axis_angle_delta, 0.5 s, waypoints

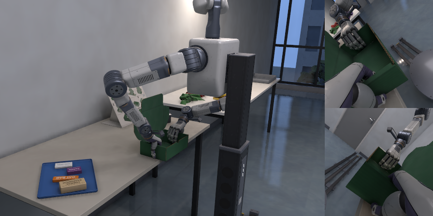R 288 -128 799, 2 37 -93, 0 93 37, 19, tips 16 31 123, 21 65 125, 4 66 125, -13 65 122, -28 68 109. L 288 115 796, 0 2 -100, 2 100 2, 7, tips 16 -34 124, 21 -54 124, 4 -58 124, -13 -55 123, -28 -68 109. Base. Camera -540 1512 1509, 48 -84 -26, -86 -50 3

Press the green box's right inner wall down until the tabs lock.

right position: 0.0 -0.1 -0.5; rotation: -0.87 0.36 -0.34 2.8; gripper: 0.1; thumb: 0.3 3.4 -1.5; index: -0.1 -2.1 -0.8; middle: 0.0 -0.9 -0.4; ring: 0.1 -0.6 -0.2; little: 0.1 -0.3 -0.1
left position: 0.1 0.3 -0.7; rotation: 0.98 -0.15 0.15 0.7; gripper: 0.0; thumb: 0.1 -0.8 -0.2; index: 0.0 0.1 0.0; middle: 0.0 0.0 0.0; ring: 0.0 0.1 0.0; little: 0.0 0.0 0.0
base: 0.0 0.0 0.0
